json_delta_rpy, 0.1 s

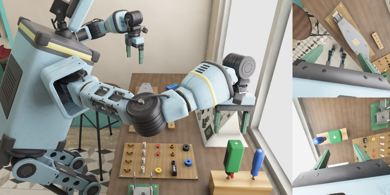R 406 -675 235, -12 -14 -98, -81 59 2, 75. L 485 16 249, 0 0 -100, 0 -100 0, 110. Base. Camera -176 -1043 716, 50 71 -49, 82 -57 0

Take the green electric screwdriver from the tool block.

{"right": {"position": {"x": -1.4, "y": -11.8, "z": -0.4}, "rotation": {"roll": -1.9, "pitch": 1.3, "yaw": 0.1}}}
